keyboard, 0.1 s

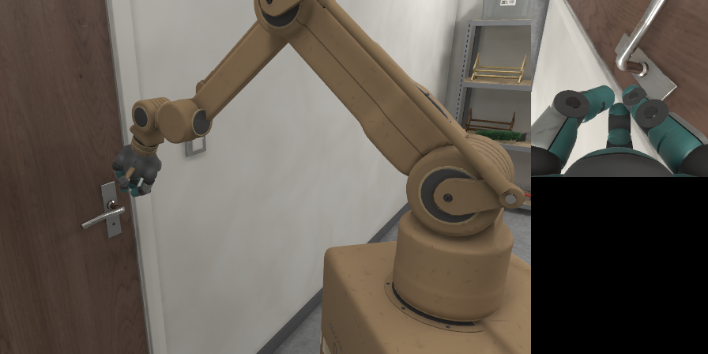R -334 365 983, -41 87 29, -71 -50 50, 9, tips 0 -17 119, 13 7 122, -11 6 121. Camera 1453, 0 33 94, 100 1 0

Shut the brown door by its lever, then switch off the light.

> d14 r4 w16 i1 j1
